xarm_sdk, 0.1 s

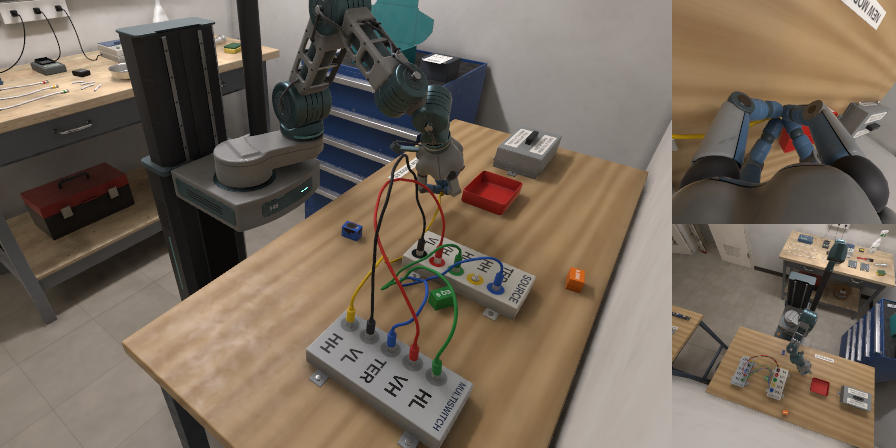R 476 266 64, 0 50 -87, 49 75 44, 5, tips 0 -15 154, 6 0 157, 0 9 157, -15 0 154. Base. Camera 817 -604 583, -49 64 -58, 78 62 2
arm.set_servo_cartesian([476.5, 266.1, 63.6, 153.1, -14.1, 154.1])
arm.set_gripper_position(28)
arm.move_thumb(0.0, -15.1, 153.8)
arm.move_index(6.3, 0.0, 156.8)
arm.move_middle(0.0, 9.3, 157.3)
arm.move_ring(-15.2, 0.0, 154.2)
base.move(0.0, 0.0, 0.0)

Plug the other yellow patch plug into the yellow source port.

arm.set_servo_cartesian([493.7, 249.9, 90.1, 158.3, 0.2, 150.7])
arm.set_gripper_position(0)
arm.move_thumb(0.0, 12.4, 134.3)
arm.move_index(-39.2, 0.0, 109.8)
arm.move_middle(0.0, -37.2, 110.3)
arm.move_ring(26.3, 0.0, 118.2)
